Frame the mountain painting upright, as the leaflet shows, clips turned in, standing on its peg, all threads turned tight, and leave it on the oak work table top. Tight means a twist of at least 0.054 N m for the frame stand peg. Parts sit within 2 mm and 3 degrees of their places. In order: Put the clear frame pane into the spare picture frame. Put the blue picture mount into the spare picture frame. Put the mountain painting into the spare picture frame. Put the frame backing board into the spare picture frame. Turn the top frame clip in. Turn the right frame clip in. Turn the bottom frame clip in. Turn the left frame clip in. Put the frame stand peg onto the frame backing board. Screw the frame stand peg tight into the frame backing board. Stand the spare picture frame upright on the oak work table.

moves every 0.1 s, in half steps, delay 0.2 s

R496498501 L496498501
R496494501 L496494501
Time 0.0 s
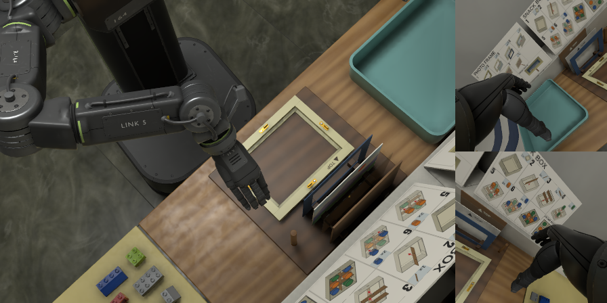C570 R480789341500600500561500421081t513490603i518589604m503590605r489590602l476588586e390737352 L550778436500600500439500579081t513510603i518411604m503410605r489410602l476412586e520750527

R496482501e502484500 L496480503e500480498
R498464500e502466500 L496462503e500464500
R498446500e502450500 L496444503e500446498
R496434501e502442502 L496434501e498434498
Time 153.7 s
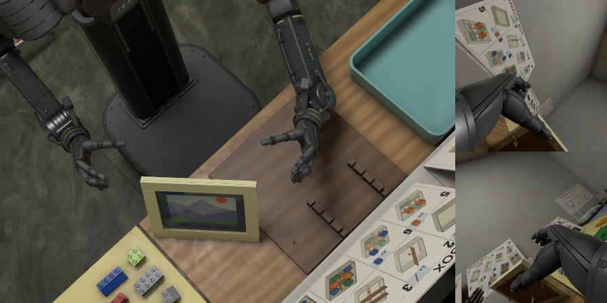C570 R407819361596486478474463411081t513489603i518589604m503590605r490590602l476587586e332796439 L495817360421470447440525576081t513510603i518411604m503411605r489410602l476412586e492816466

hold
hold
hold
hold
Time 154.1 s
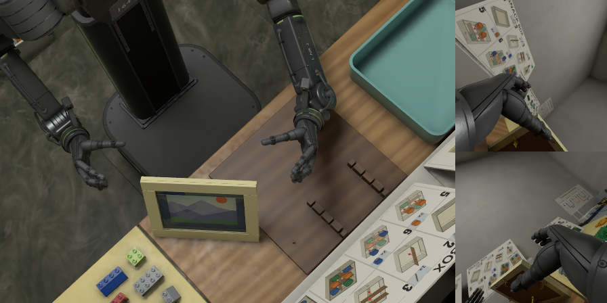C570 R406819361596485478474463411081t513489603i518589604m503590605r490590602l476587586e332796439 L495817360421470447440526576081t513510603i518411604m503411605r489410602l476412586e492816466

hold
hold
hold
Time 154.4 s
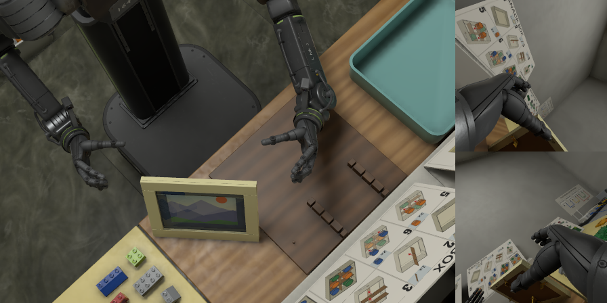C570 R406819361596485478474463411081t513489603i518589604m503590605r490590602l476587586e332796439 L495817360421470447440526576081t513510603i518411604m503411605r489410602l476412586e492816466

hold
hold
hold
hold
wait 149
done
